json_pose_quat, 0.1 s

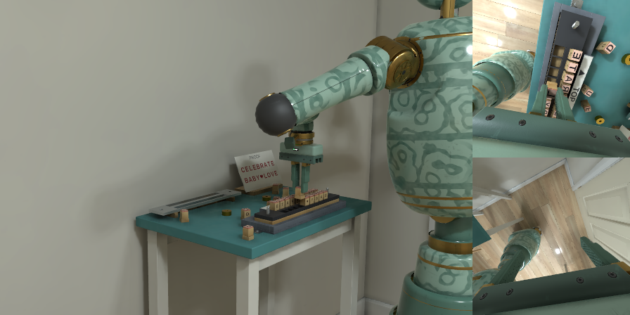R 339 -458 342, 0 0 -100, 0 -100 0, 110. L 292 286 91, 0 0 -100, 98 20 0, 17. Base. Camera -804 1380 438, 77 -61 -17, -62 -78 1
{"right": {"position": [0.339, -0.458, 0.342], "rotation": [0.001, 1.000, 0.002, 0.001], "gripper": 0.110}, "left": {"position": [0.292, 0.286, 0.091], "rotation": [0.000, 0.633, 0.774, 0.000], "gripper": 0.017}, "base": [0.000, 0.000, 0.000]}

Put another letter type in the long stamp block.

{"right": {"position": [0.339, -0.457, 0.342]}, "left": {"position": [0.292, 0.285, 0.078], "rotation": [0.000, 0.634, 0.773, 0.000], "gripper": 0.000}}
